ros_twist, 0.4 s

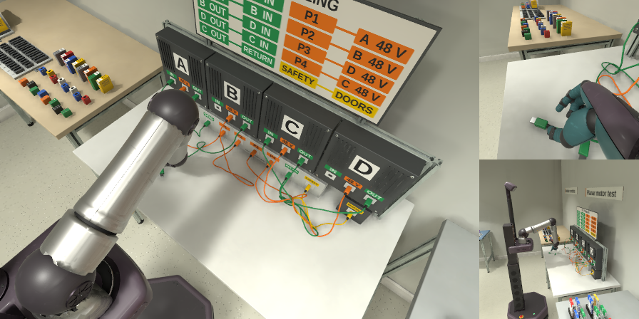R 420 324 857, -46 33 -82, 58 81 0, 16, tips 15 25 125, 15 69 125, 6 43 74, -10 40 66, -21 39 59. Base. Camera 153 -298 1760, 47 32 -83, 60 -80 3

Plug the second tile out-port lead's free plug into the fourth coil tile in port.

twist: {linear: {x: -0.004, y: 0.003, z: -0.006}, angular: {x: 0.00, y: 0.00, z: 0.02}}
gripper: {position: 0.016}
thumb: {thumb_x: 0.000, thumb_y: 0.000, thumb_z: 0.000}
index: {index_x: 0.000, index_y: 0.000, index_z: 0.000}
middle: {middle_x: 0.000, middle_y: 0.000, middle_z: 0.000}
ring: {ring_x: 0.000, ring_y: 0.000, ring_z: 0.000}
little: {little_x: 0.000, little_y: 0.000, little_z: 0.000}
cmd_vel: {linear: {x: 0.000, y: 0.000}, angular: {z: 0.000}}
